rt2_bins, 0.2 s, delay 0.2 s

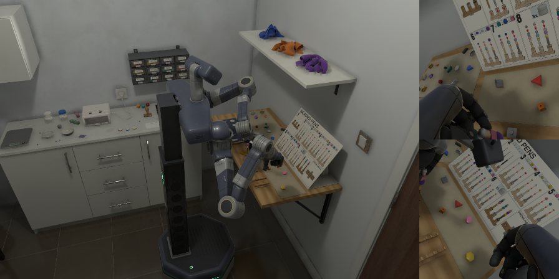R 320 -292 1066, 0 0 -100, 87 49 0, 13, tips 17 27 106, 18 66 108, 6 43 74, -10 40 66, -21 39 59. L 341 -65 1002, 1 0 -100, -81 -59 0, 3, tips 16 -33 106, 18 -58 109, 7 -45 63, -10 -43 56, -22 -41 51. Base. Camera -297 -1358 2062, 23 79 -57, 96 -28 0

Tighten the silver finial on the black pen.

0 128 128 128 128 128 128 220 128 128 128 128 128 128 128 128 128 128 128 128 128 128 128 128 128 128 128 128 128 224 128 129 128 128 125 128 128 128 130 128 129 130 128 128 128 128 128 128
